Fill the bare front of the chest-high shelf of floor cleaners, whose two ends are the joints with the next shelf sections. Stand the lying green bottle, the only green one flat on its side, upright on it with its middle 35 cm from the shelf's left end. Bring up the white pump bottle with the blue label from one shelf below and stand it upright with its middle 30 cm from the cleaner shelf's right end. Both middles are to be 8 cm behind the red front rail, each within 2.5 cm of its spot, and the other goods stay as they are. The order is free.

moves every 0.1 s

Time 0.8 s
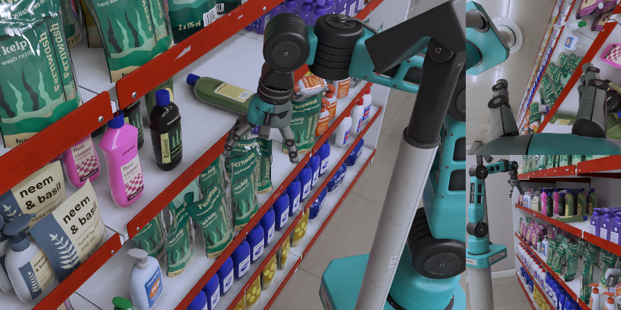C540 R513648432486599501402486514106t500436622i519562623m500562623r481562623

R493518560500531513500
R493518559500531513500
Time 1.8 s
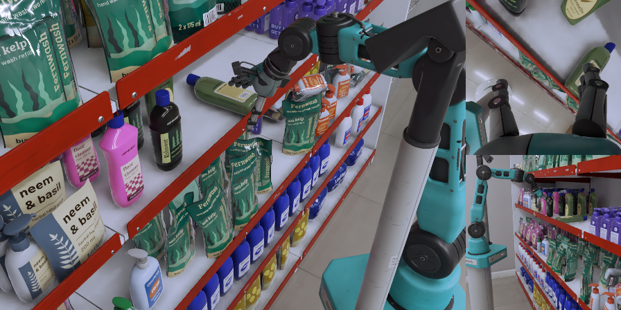C540 R506665499450583522487467593106t500436622i519562623m500562623r481562623

R499515564489527518500
R499516563489527518500
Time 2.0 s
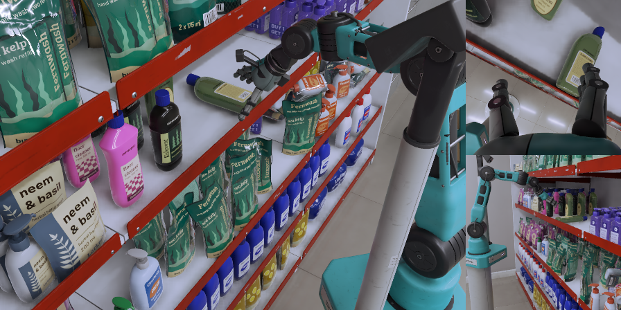C540 R506669513444579526509475596106t500436622i519562623m500562623r481562623

R499518561490526518500
R499518556490524517500
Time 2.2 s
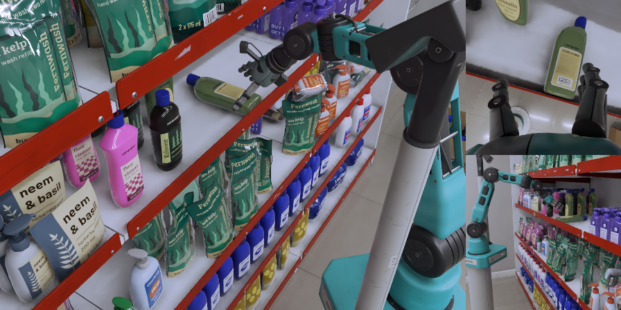C540 R505672525440573531529485594106t500436622i519562623m500562623r481562623

R499517547491521515500
R499514534493516512500
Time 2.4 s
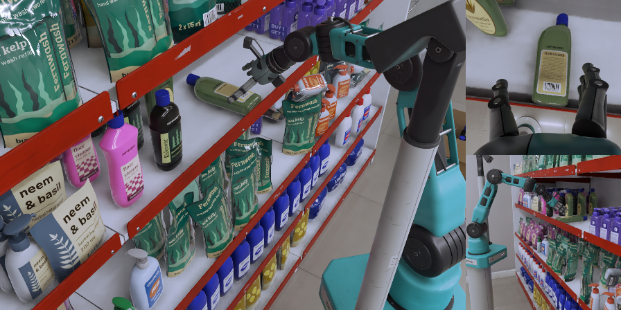C540 R505675534437569535544494590106t500436622i519562623m500562623r481562623

R499510522496510508500
R500506512498505504500
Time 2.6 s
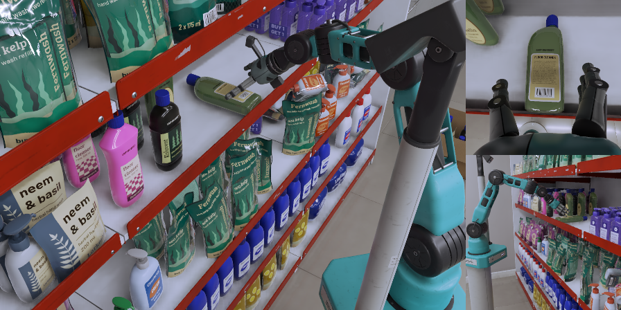C540 R505677538436568536548499588106t500436622i519562623m500562623r481562623

R500503504499502502500
R500500501
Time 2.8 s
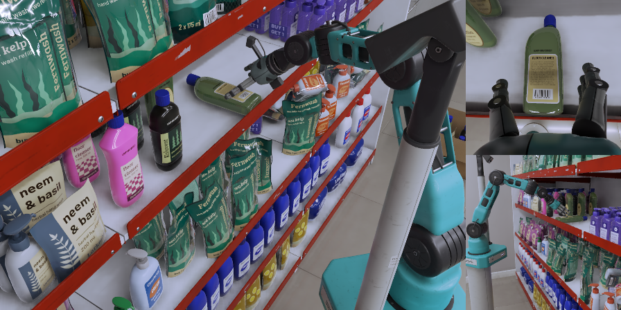C540 R505678539435567537550500587106t500436622i519562623m500562623r481562623

hold
hold
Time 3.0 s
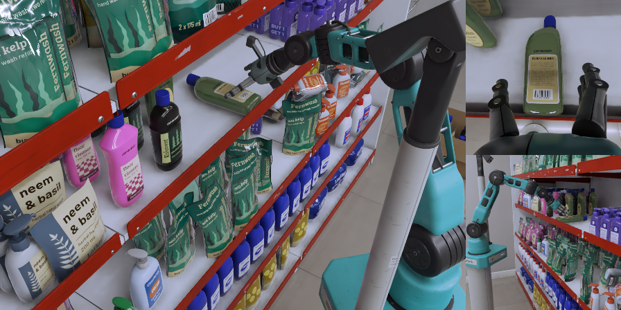C540 R505677539435567537550500587106t500436622i519562623m500562623r481562623

R498502501500501498500
R495504502498501497500
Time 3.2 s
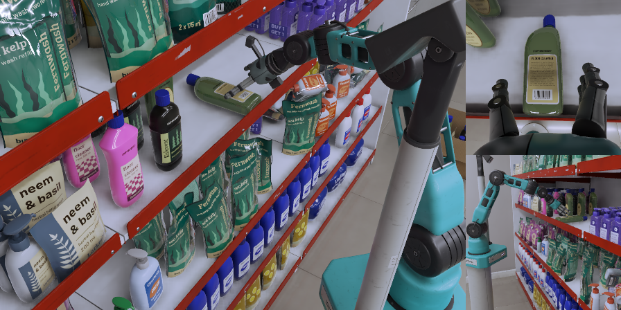C540 R505678539436567537550500586106t500436622i519562623m500562623r481562623

R490507505496502494500
R486511509494502490500
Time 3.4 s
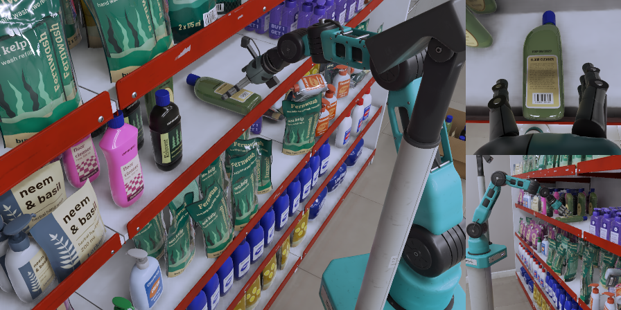C540 R502680541441572536552500586106t500436622i519562623m500562623r481562623

R482514510492502487500
R481515511491502485500
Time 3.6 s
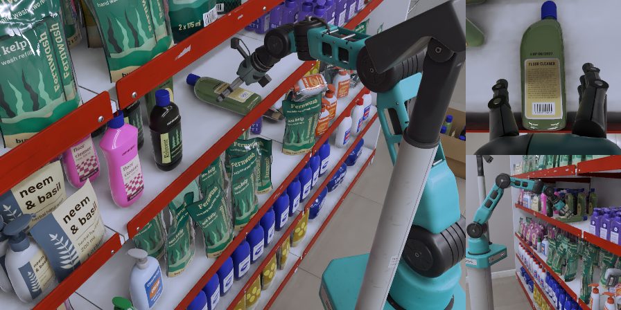C540 R499683543449580532553500585106t500436622i519562623m500562623r481562623

R482514510491502485500t500502501i500499500m500499500r500499500
R483513510491501485500t500507503i500496502m500496502r500496502
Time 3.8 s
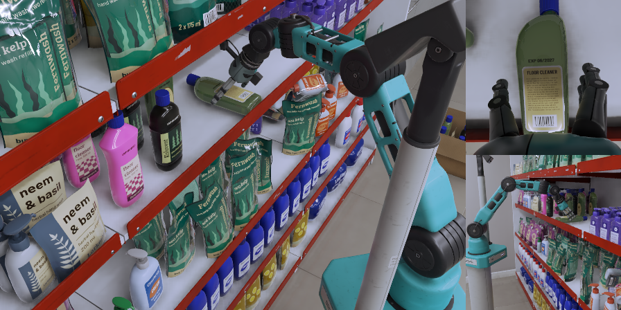C540 R496685544456585528554500584106t500436622i519562623m500562623r481562623

R486510508491500487500t500503500i500497500m500497500r500497500
R488509507492500488500t500504502i500498501m500498501r500498501
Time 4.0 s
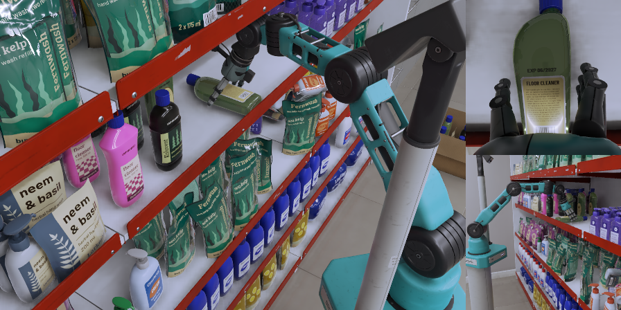C540 R492688546466592521554501584104t500440623i519559624m500559624r481559624

R492506505494500491500t500511503i500495501m500495501r500495501
R494504503497500494500t500499498i500500499m500500499r500500499
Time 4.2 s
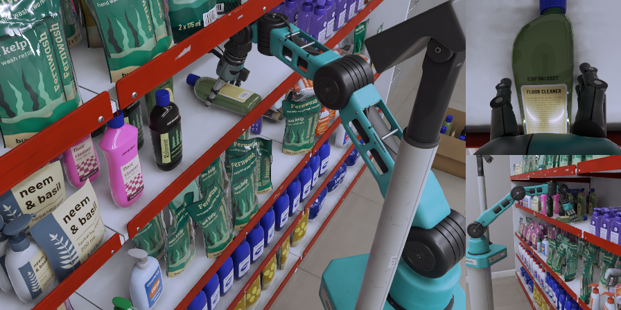C540 R491689547472594518554500584099t500444625i519558625m500558625r481558625

R499501502499500497500t500500498i500498499m500498499r500498499
R499501500t500497497i500499499m500499499r500499499
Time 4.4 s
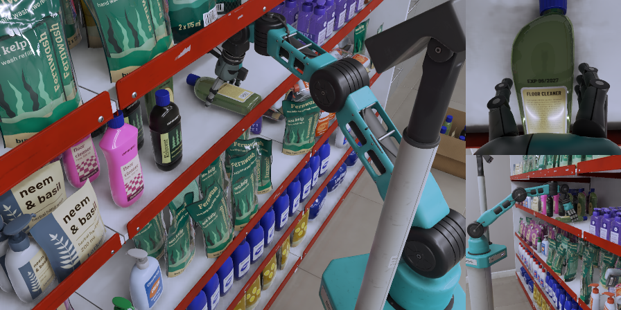C540 R491689548474595517554500584099t500443623i519557624m500557624r481557624

Rt500500498i500497499m500497499r500497499
Rt500502499
